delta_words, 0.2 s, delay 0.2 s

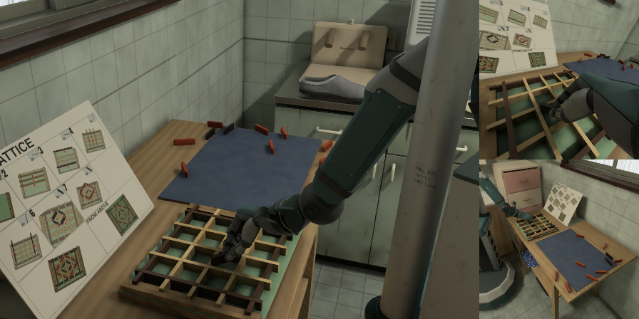R -13 601 782, -52 84 -15, -33 -4 94, 0, tips 15 38 124, 17 56 126, 6 41 63. Base. Camera 662, 1 45 89, 100 -1 0

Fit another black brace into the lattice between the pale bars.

R down 5 near 1t501511496i501490497m500500500 B500500500
